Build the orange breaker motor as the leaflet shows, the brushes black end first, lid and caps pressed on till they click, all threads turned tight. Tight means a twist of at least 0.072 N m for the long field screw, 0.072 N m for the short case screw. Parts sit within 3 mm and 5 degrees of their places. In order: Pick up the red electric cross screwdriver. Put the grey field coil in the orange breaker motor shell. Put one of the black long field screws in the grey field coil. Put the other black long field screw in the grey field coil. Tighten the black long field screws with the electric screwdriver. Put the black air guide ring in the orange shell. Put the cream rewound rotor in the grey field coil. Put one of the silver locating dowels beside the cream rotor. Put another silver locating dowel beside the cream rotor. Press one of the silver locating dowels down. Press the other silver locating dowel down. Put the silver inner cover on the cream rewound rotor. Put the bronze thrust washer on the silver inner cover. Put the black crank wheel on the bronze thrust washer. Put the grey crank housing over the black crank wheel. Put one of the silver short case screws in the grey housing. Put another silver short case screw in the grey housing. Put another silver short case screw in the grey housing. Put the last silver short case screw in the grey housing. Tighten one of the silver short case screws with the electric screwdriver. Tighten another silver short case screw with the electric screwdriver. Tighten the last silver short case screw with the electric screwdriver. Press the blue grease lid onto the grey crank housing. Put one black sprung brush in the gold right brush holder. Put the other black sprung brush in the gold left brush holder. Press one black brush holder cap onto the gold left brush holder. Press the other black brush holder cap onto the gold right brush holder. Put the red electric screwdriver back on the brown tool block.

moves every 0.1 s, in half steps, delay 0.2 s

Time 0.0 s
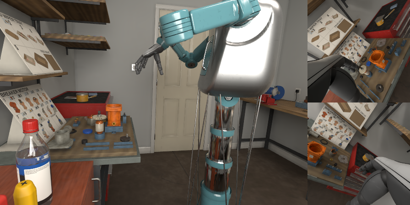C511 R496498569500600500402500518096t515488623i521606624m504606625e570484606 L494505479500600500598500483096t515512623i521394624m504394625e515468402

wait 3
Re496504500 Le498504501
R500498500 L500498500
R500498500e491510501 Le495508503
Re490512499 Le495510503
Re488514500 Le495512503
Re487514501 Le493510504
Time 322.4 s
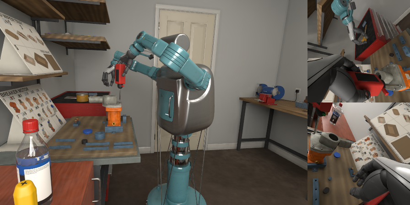C511 R423530566500600500435500424013t515533624i524561625m506561625e455497654 L453509504465591476568507427036t516480624i522429625m505429625e518489438

hold
hold
hold
hold
hold
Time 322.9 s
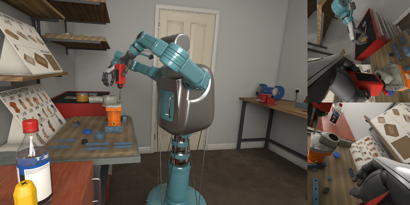C511 R423530566500600500435500424013t515533624i524561625m506561625e455497654 L453509504465591476568507427036t516480624i522429625m505429625e518489438

hold
hold
hold
Lt504473492i499518495m500505499
hold
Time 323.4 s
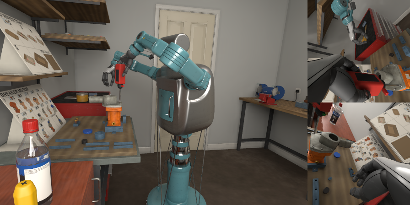C511 R423530566500600500435500424013t515533624i524561625m506561625e455497654 L453509504465591476568507427036t516480624i522429625m505429625e518489438

hold
hold
hold
hold
hold
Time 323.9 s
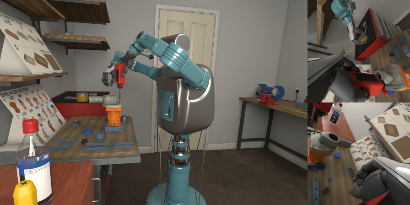C511 R423530566500600500435500424013t515533624i524561625m506561625e455497654 L453509505465591476568507427036t515480624i521429625m505429625e518489438

hold
hold
hold
L499514498
hold
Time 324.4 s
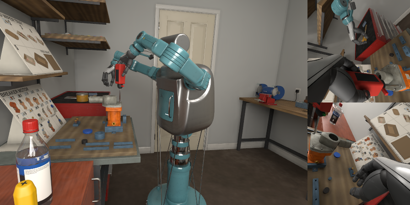C511 R423530566500600500435500424013t515533624i524561625m506561625e455497654 L453509505465591476568507427036t515480624i521429625m505429625e518489438

hold
hold
hold
hold
hold
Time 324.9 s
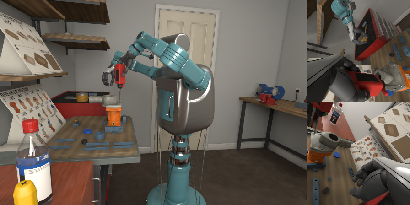C511 R423530566500600500435500424013t515533624i524561625m506561625e455497654 L453509504465591476568507427036t515480624i521429625m505429625e518489438

hold
hold
hold
hold
hold
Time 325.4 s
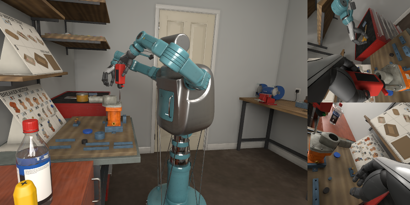C511 R423530566500600500435500424013t515533624i524561625m506561625e455497654 L453509504465591476568507427036t515480624i521429625m505429625e519489438

hold
hold
hold
hold
hold
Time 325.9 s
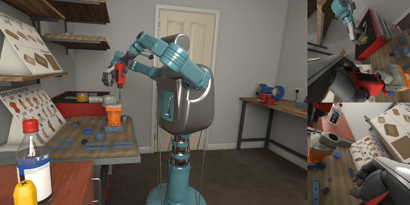C511 R423530566500600500435500424013t515533624i524561625m506561625e455497654 L453509505465591476568507427036t515480624i521429625m505429625e519489438

hold
hold
hold
hold
hold
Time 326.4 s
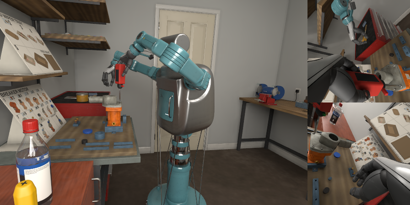C511 R423530566500600500435500424013t515533624i524561625m506561625e455497654 L453509504465591476568507427036t515480624i521429625m505429625e519489438

hold
hold
hold
hold
hold
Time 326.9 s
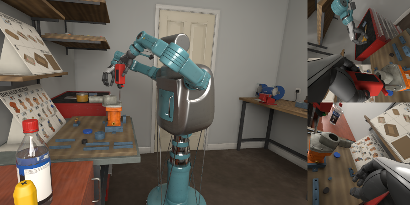C511 R423530566500600500435500424013t515533624i524561625m506561625e455497654 L453509504465591476568507427036t515480624i521429625m505429625e519489438

L500508500
L500504500
L499502498499496498500
L499504498500494500500t505472492
L500504500500496500500
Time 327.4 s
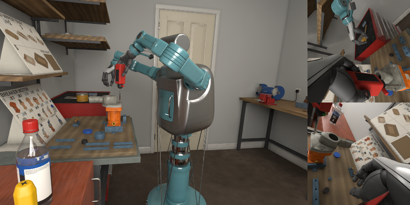C511 R423530566500600500435500424013t515533624i524561625m506561625e455497654 L453509504466591476569506428036t517480624i521429625m505429625e518488438

hold
hold
hold
Lt502473492
hold
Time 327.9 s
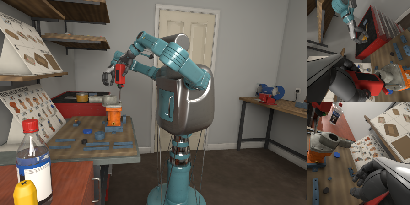C511 R423530566500600500435500424013t515533624i524561625m506561625e455497654 L453509504466591475570507429036t518480624i521428625m505429625e518488438

hold
hold
hold
hold
hold
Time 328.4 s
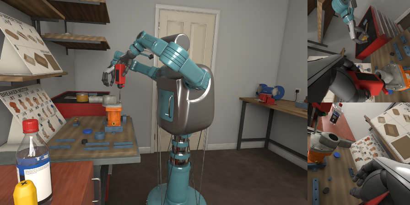C511 R423530566500600500435500424013t515533624i524561625m506561625e455497654 L453509504466591475570507429036t517480624i521428625m505429625e518488438

hold
hold
Lt502474493m499506498
hold
hold
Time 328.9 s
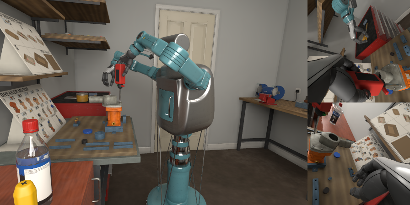C511 R423530566500600500435500424013t515533624i524561625m506561625e455497654 L453509504466591475570507429036t517480624i521428625m505429625e518488438

hold
hold
hold
hold
Lt501473493
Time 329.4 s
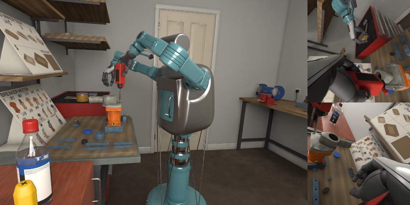C511 R423530566500600500435500424013t515533624i524561625m506561625e455497654 L453509504466591475570507429036t517480624i521428625m504429625e518488438

hold
hold
hold
hold
hold
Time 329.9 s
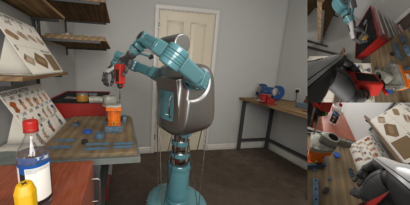C511 R423530566500600500435500424013t515533624i524561625m506561625e455497654 L453509504466591475570507429036t515480624i521428625m504429625e518488438

hold
hold
hold
hold
hold
